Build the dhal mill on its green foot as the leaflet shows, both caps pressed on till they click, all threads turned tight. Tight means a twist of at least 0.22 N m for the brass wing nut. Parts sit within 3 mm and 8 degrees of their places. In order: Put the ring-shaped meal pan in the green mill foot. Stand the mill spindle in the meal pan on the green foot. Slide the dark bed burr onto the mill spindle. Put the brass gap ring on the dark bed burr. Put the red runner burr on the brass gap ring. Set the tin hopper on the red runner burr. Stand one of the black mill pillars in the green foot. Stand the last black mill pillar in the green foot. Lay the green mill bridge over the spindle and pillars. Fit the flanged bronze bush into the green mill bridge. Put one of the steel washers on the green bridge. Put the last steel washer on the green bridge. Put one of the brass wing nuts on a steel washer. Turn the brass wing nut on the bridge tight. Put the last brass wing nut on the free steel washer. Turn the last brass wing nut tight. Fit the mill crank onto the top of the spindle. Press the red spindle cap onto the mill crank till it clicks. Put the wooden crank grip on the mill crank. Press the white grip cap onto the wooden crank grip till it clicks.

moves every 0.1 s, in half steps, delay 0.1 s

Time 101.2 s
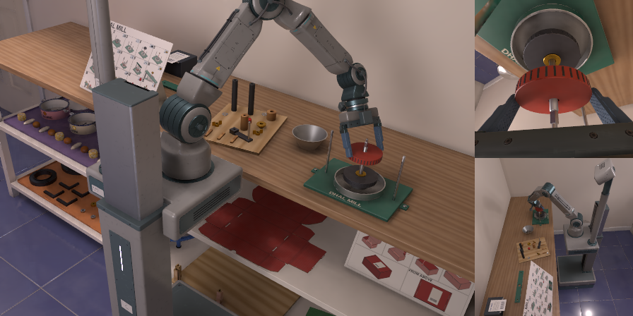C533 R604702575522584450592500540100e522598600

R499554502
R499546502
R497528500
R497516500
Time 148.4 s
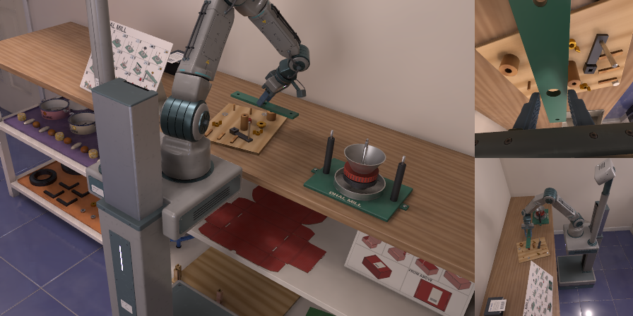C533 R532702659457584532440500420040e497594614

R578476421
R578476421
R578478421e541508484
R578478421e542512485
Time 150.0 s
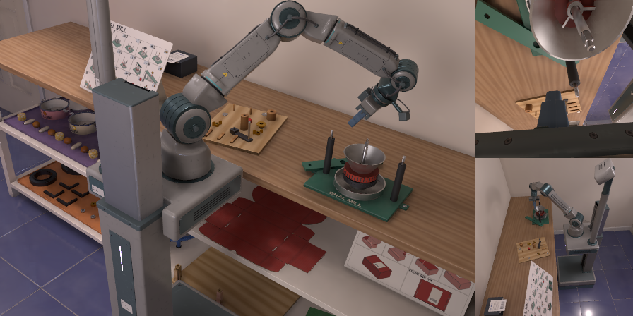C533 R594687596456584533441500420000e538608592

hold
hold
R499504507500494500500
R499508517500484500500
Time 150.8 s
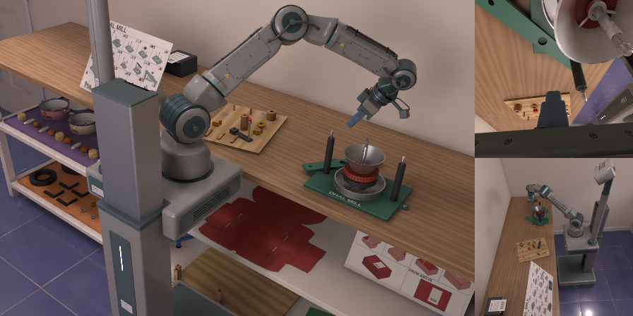C533 R594691602451584523457500410000e540612595

R500540523500462500540
R501544518500462500540
R500548516499464502525
R500554510499464502500
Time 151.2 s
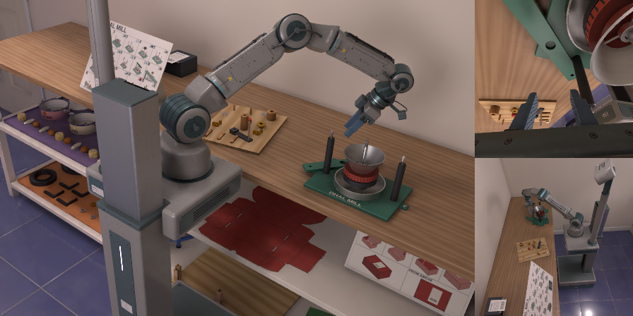C533 R594700606446584509484500401060e543619599

R501558506500464500500
R500560503500464500500
R500560500500466500500
R501556498500468500500
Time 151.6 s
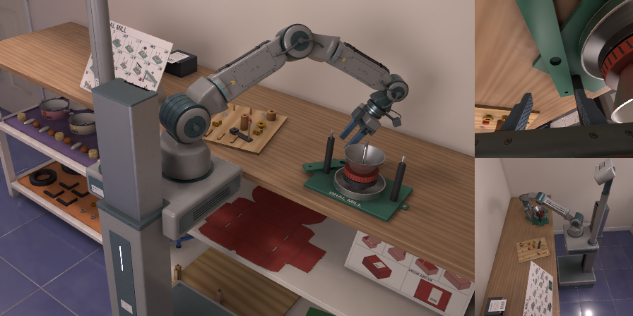C533 R594712607445584494510500401062e546627604

R502540497501476498500e502524517
R500524497500484500500e499516514
R498512499
hold
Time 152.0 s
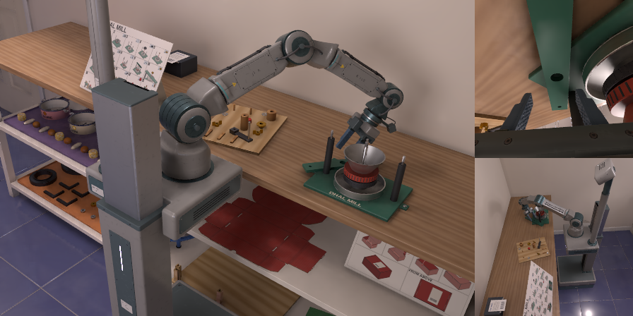C533 R594720607447584486526500404062e547633607

hold
hold
R500516500
R498534499
R498540499
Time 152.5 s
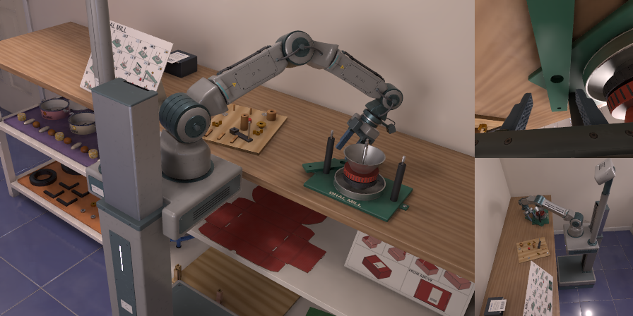C533 R594721607447584486526500403062e547634607

R500534500501500498500
R500520500
hold
hold
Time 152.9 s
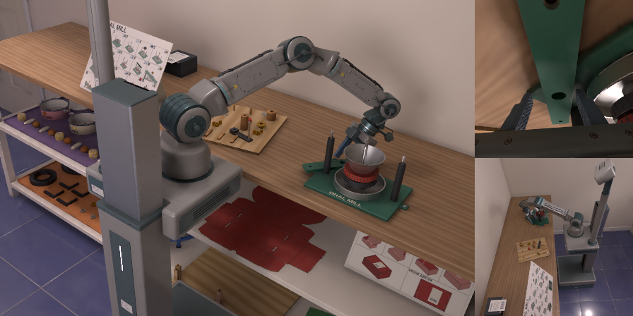C533 R594728607447584486526500403062e548638608

R500498500500500500460
R500500500500500500460
R500500500500500500460
R499500502500500500490
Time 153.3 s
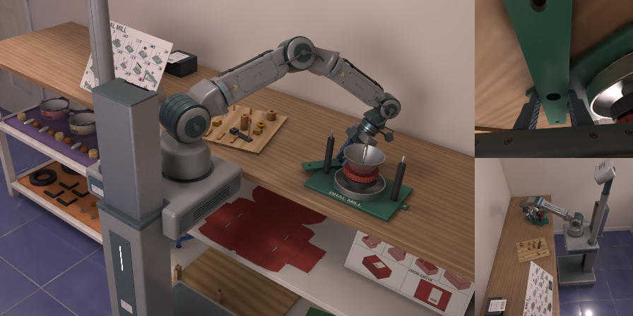C533 R594728607447584486526500403040e548638607

R499500502500500500490
R499500502500500500490
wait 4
R499482502500506500500
R499460502500512500500
R502432501498520499500
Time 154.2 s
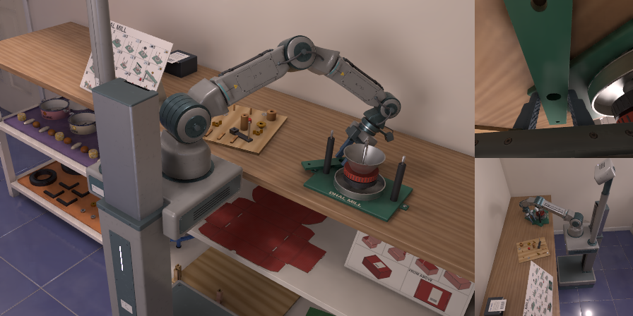C533 R594727607447584488523500403040e548637607

R500412503500528500500
R503404502500534500500
R501406498500536500500
R503414492500536500500e486458479
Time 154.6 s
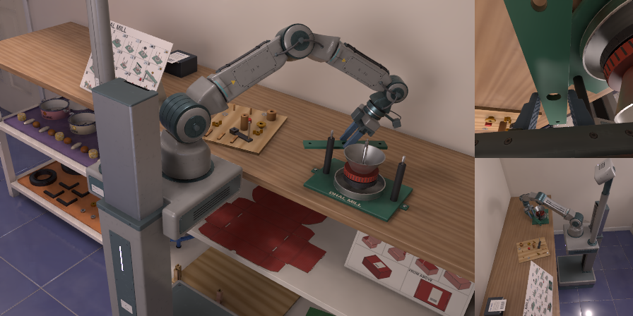C533 R594709608446584499502500400040e546627604

R510420485500536500500
R515430474500538500500
R518438464500538500500
R522448453500536500500
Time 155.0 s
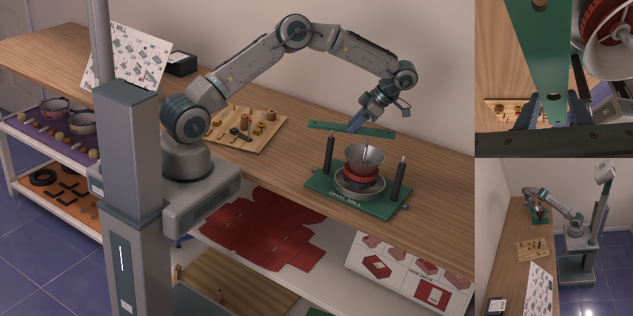C533 R597693604448584514473500404040e543619598

R526456447500534500500
R529464441500534500500
R529472441500532500500
R522482453500524500500
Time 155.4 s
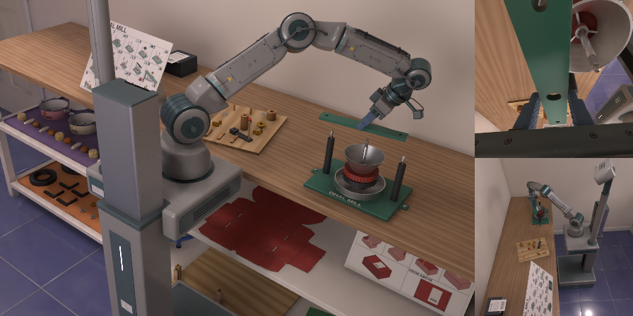C533 R602685592453584528449500414040e545615589

R514490466500514500500
R508494483500506500500
R502494494
hold
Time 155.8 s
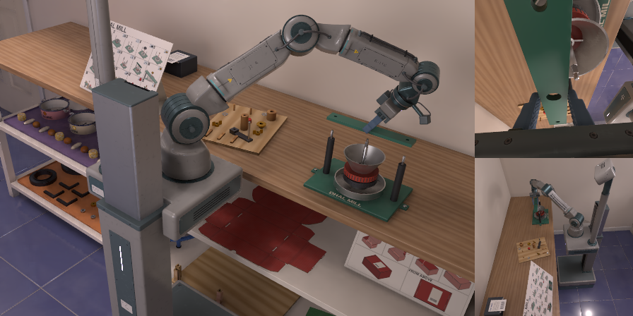C533 R605684586456584532441500419040e547615584

hold
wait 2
R497496500
hold
hold
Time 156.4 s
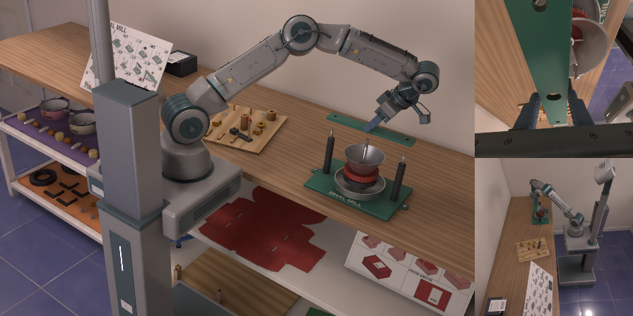C533 R605684586456584532441500419040e547615584

hold
R494500482
R489504466
R487504459502502501500
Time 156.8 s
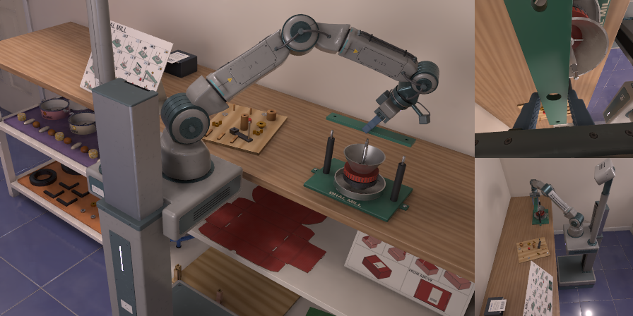C533 R605684585456584531442500419040e546615584

R489504466
R493502477
R496500486e502502504
R498510493e504508508
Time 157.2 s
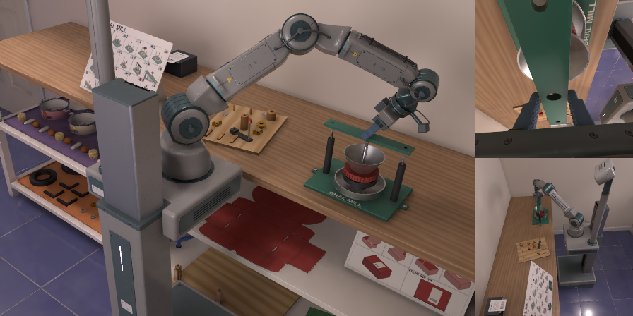C533 R603686578456584532441500419040e546614581

R498522499e505510504
R499522502
R500514500
hold
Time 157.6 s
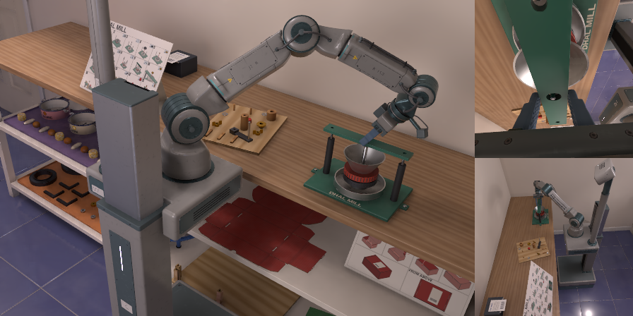C533 R602690577456584532441500419040e547615582

hold
hold
hold
hold
R499500502498500503500
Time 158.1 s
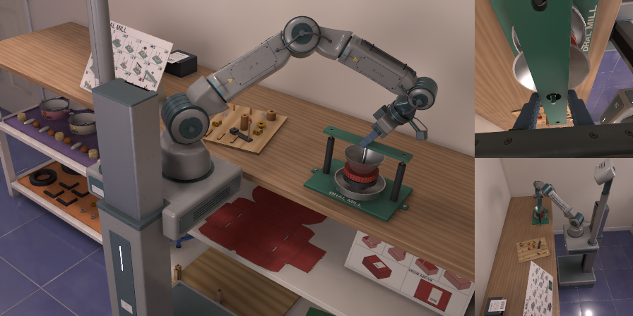C533 R602691577456584532441500419040e548616582

R500506503493500505500
R502508504493500505500
R502508504495500503500
R500506503498500503500
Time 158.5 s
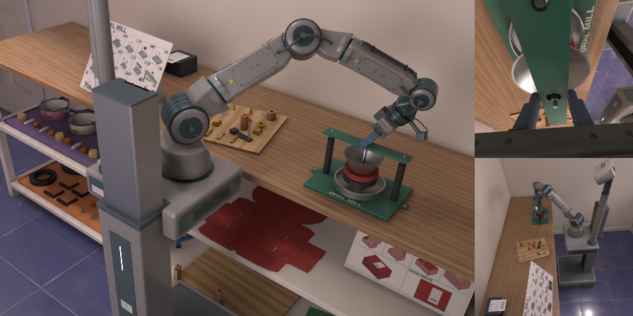C533 R603693578454584529441495420040e549618583

R500506503
R500508503
R500508503
hold
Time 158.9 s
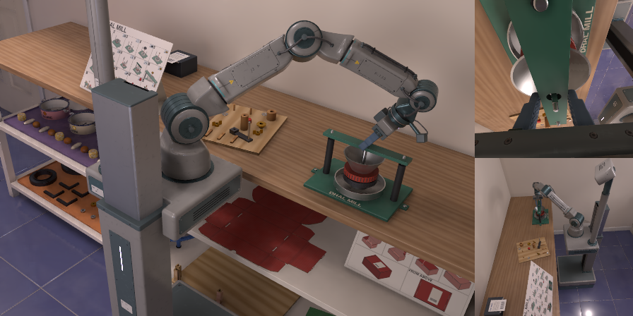C533 R603694578453584528441494420040e550619584

hold
R500506500504500498500
R498504499507500495500
R497500498511500493500
R495496496512500491500
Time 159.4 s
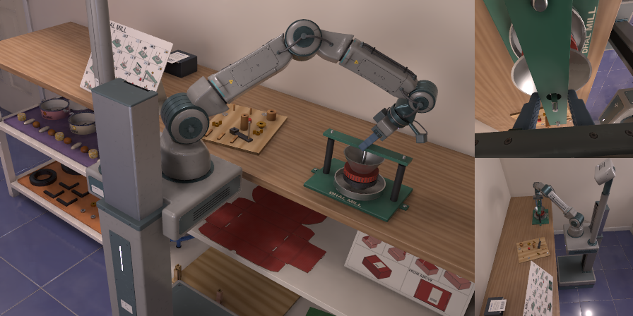C533 R603694577455584531441498419040e549618583

R494494495511500493500
R494494495507500495500
R495496496504500498500
R495500496
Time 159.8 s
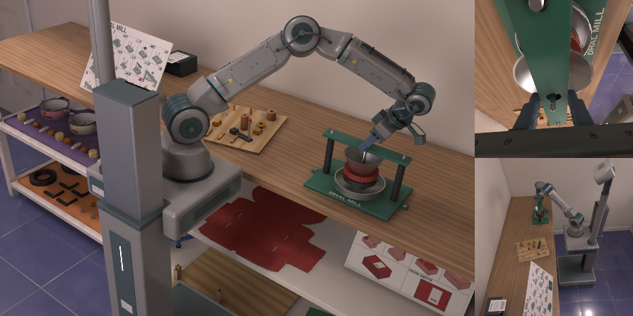C533 R602694577459584537441507420040e547615581

R495504496
R495508496
hold
R495510496
hold
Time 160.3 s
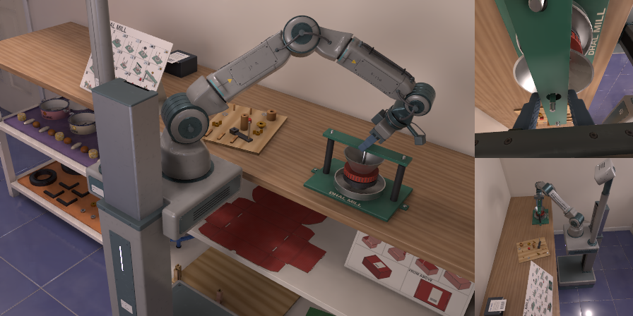C533 R602694577460584537441508420040e548615581

hold
R497506498496500505500
R497504500492500507500
R499500502488500509500
R499496504487500510500
R501494506489500507500
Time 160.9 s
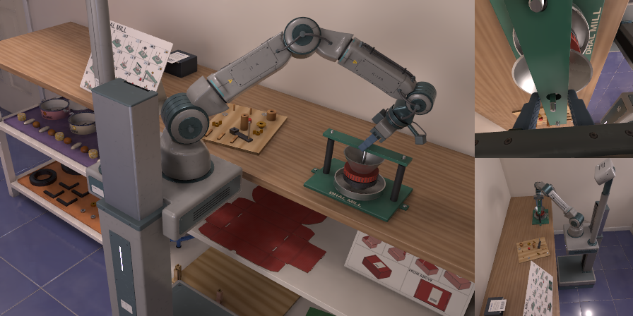C533 R602694577457584533441501420040e548617582

R501494506493500505500
R500496503
R500502503
R499506504
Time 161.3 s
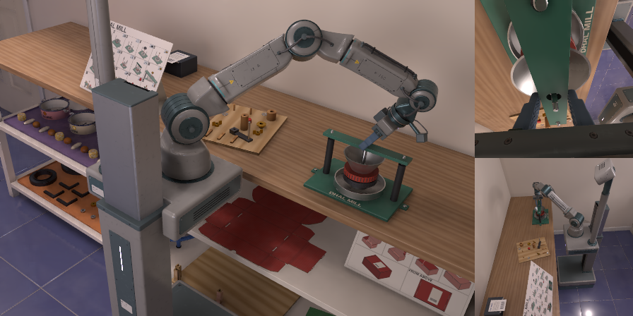C533 R603694578453584528441494420040e549619583

R499508504
hold
hold
R499504502507500495500
R498500496512500491500
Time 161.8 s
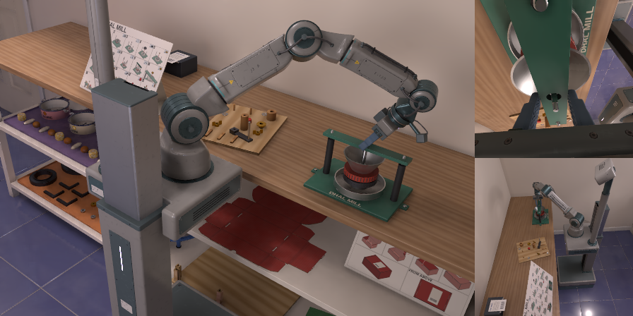C533 R603694578453584529441494420040e549619583

R495496493513500490500
R496494492512500491500
R497496495
R497500495
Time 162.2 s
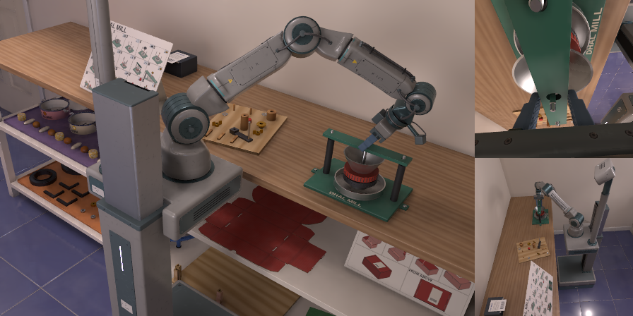C533 R602694577459584536441506420040e548615581

R497504495
R497508495
hold
R497510495
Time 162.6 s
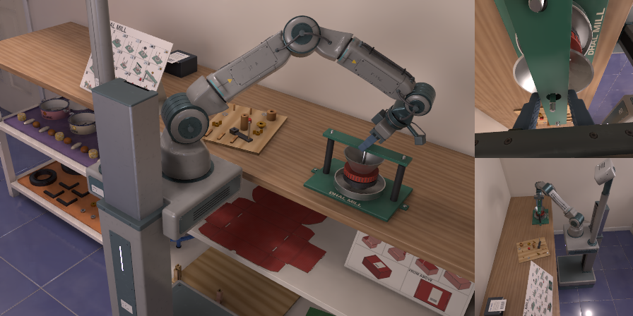C533 R602694577460584537441507420040e548615581

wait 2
R498504496493500505500
R501500498487500510500
R503496502484500510500
R503490505488500509500
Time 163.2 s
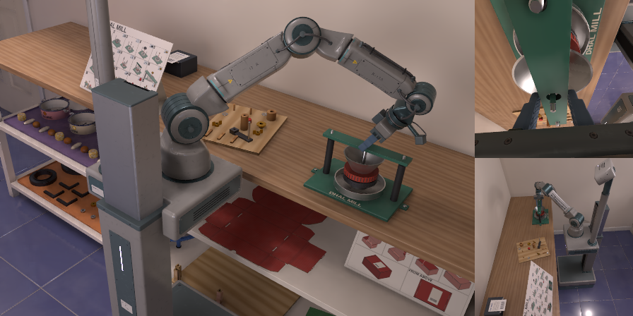C533 R603694577457584533441501420040e548617581

R500492503493500505500
R500500503
R502506501
R500506503
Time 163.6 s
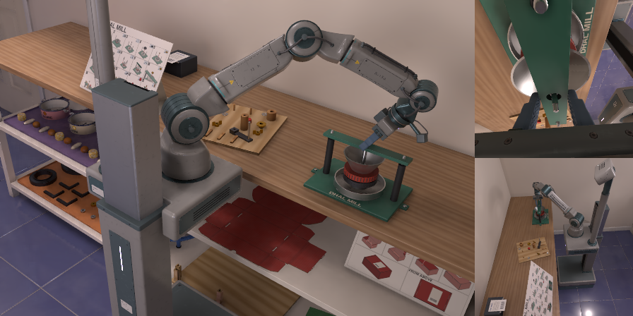C533 R603694577453584528441494420040e549619583

hold
hold
hold
R500498500505500497500
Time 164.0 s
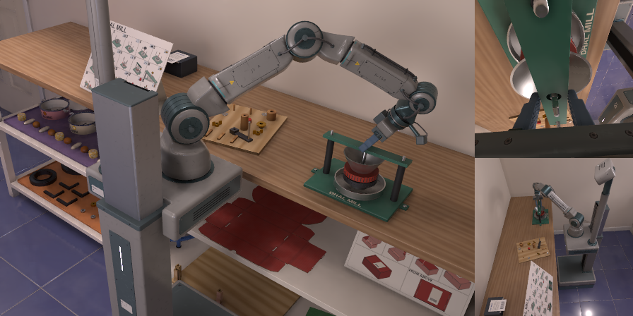C533 R603695577453584528441494420040e550619583

R500500500509500495500
R498500499509500495500
R500498497
R498500499501500498500
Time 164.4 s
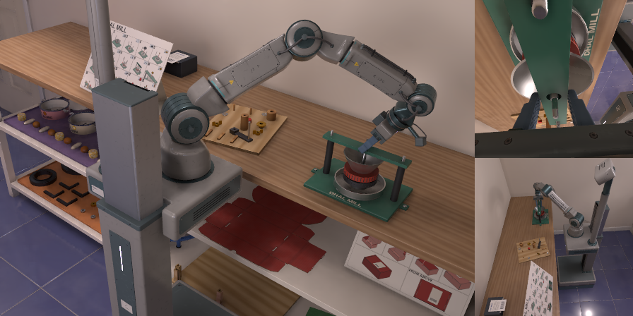C533 R603696577456584532441499419040e549618582

R498504499
R498504499
hold
hold
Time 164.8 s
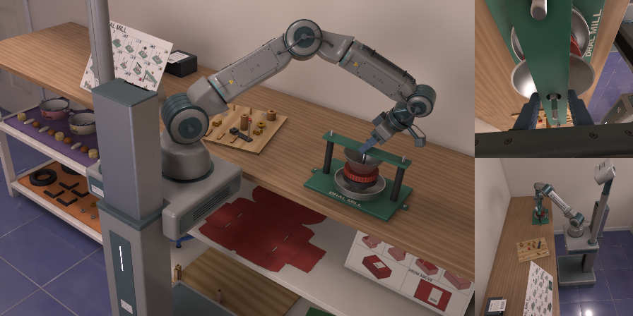C533 R603696577456584533441501419040e549618582

R500500500
R498502499500500500510
R498500499
hold
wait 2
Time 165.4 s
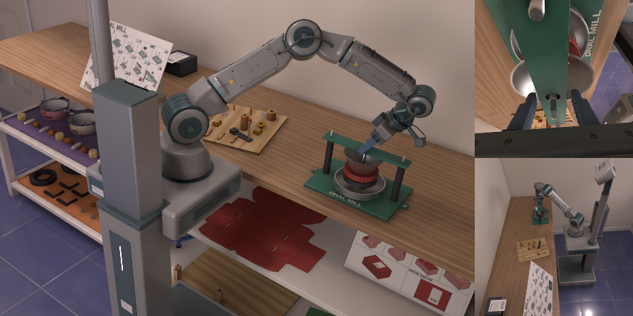C533 R603696577456584533441501419050e549617581

hold
R499480502
R496456505498498499500e487482507
R486432517e472466516
R473426535498498499500
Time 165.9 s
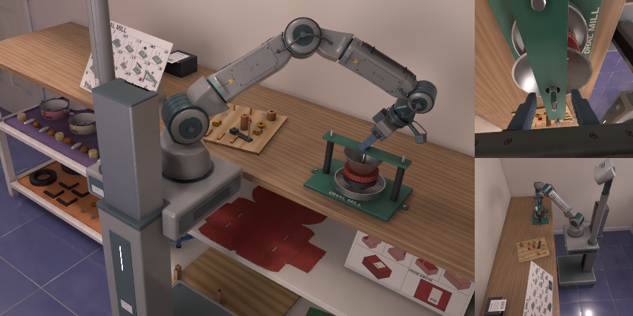C533 R602692577456584532441501419050e548616582

R454446555498496499500
R439476571498496499500
R432504584498496499500
R432520584
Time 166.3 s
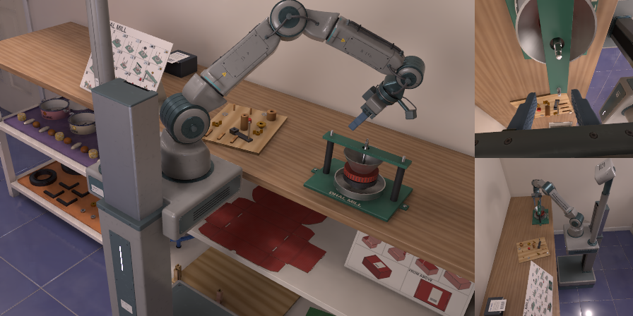C533 R593681588457585531443501418050e537605588

R433526582498498499500
R434528580500498497500
R431528581500496497500e449480536
R431528581
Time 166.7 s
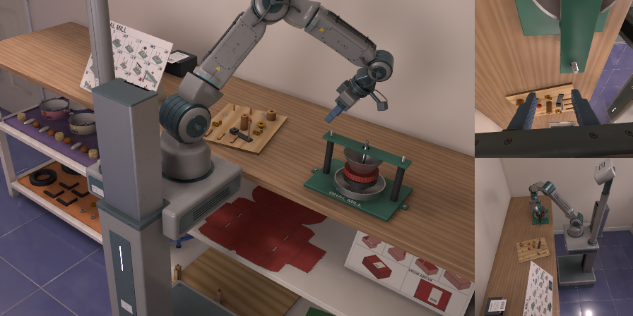C533 R578686606458586529444501417050e525598596

R434530580498498499500
R434530580498498499500
R433528582
R433528582498496499500
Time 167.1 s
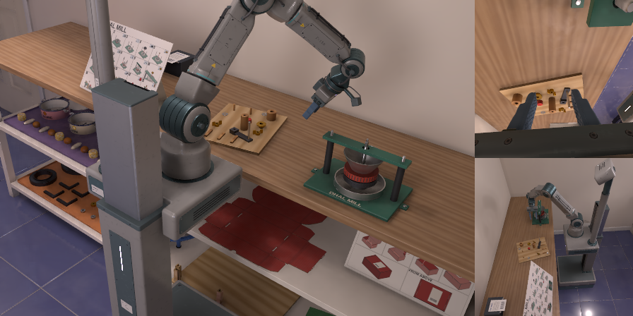C533 R564693624458586527446500416050e515595603

R434528580
R434530580500498497500e461502533
R433530582500498497500
R433530582
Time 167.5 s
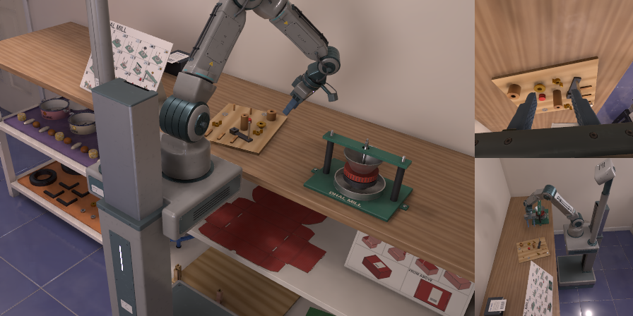C533 R549699641458587526448500415050e506594609

R435536579500498500500
R439544574501498498500
R446554565500498497500
R458560551498496499500
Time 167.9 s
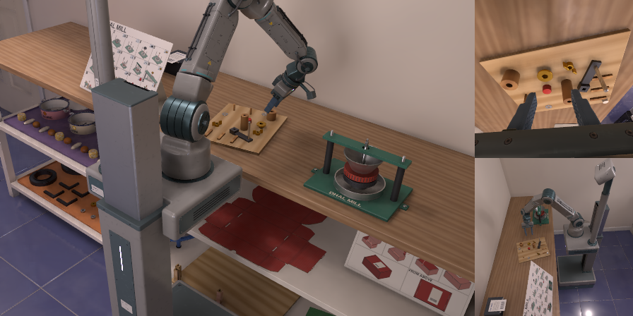C533 R535707658458588525449500414050e500597616

R475554531
R490542513
R498522503501500498500
hold
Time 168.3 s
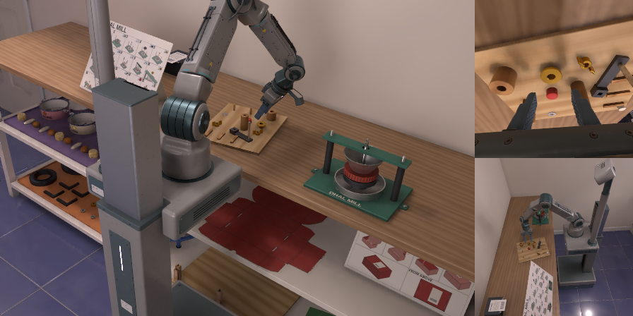C533 R529718666458588523451499413050e500603623

hold
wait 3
R501500498
hold
hold
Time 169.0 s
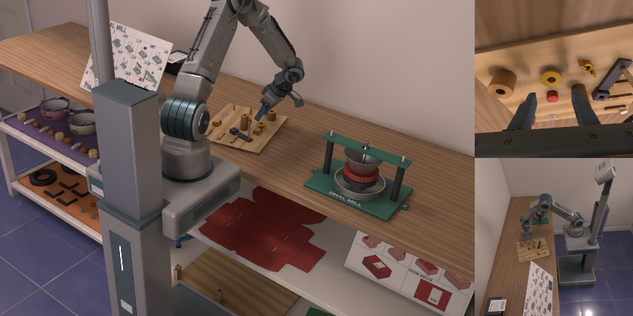C533 R529719666459588523451500413050e500603623

hold
R502516501
R503532502e505522519
R502536504
R499530502
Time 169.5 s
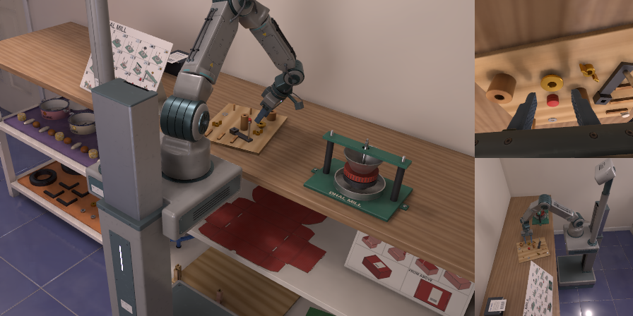C533 R529722666459588523451500413050e501605625

R500518500
R501506498
hold
R500500500500500500460
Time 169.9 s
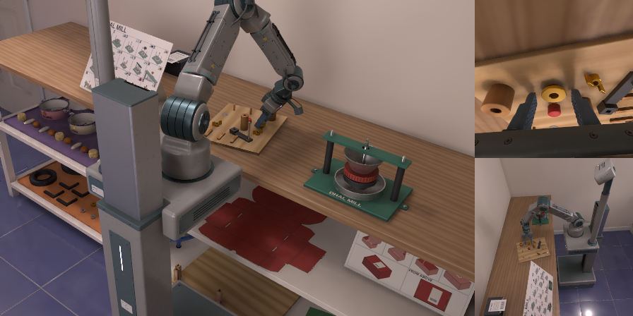C533 R529727666459588523451500413050e502608627

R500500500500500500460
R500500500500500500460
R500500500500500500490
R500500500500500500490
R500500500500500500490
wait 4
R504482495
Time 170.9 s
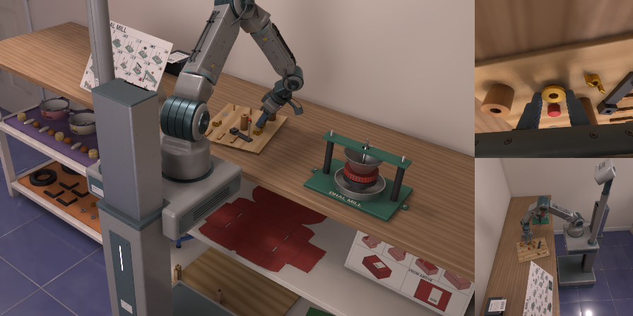C533 R529727666459588523451500413034e503608627

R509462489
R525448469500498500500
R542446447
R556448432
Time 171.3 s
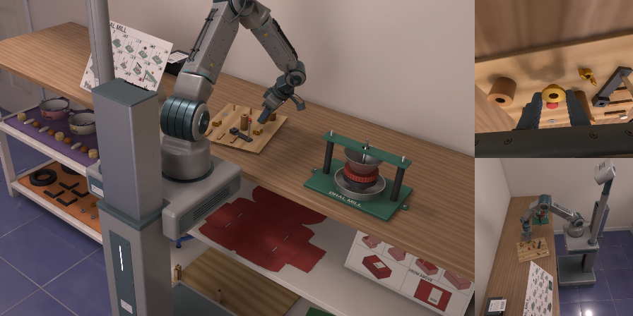C533 R531720663459588523451500413034e502604624

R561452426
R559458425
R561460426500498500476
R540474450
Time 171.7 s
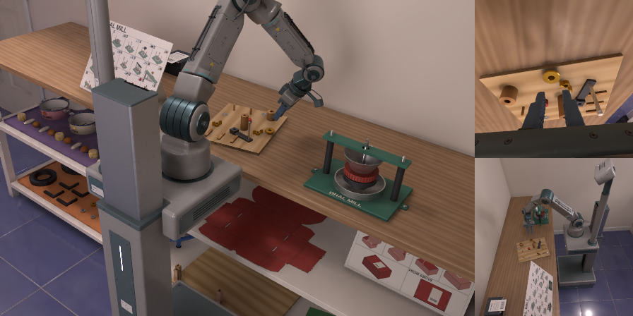C533 R544710648459588523451501413024e507599615

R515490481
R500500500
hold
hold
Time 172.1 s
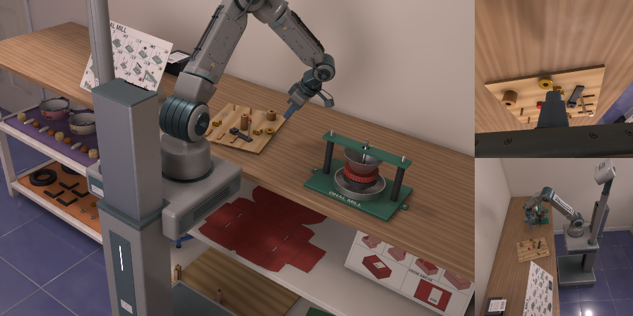C533 R549706641459588523452501412000e509597612

R491508508500500500540
R481518521500500500540
R470530532500502500540
R462536539500502500516
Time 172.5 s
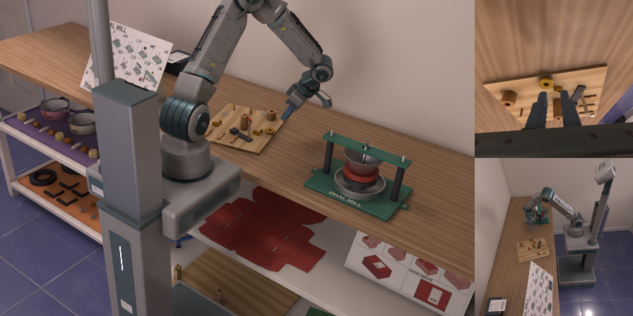C533 R547708643459588523452501412034e508598613

R459538542500502500500
R462536539500502500500
R471528531500502500500
R480518520
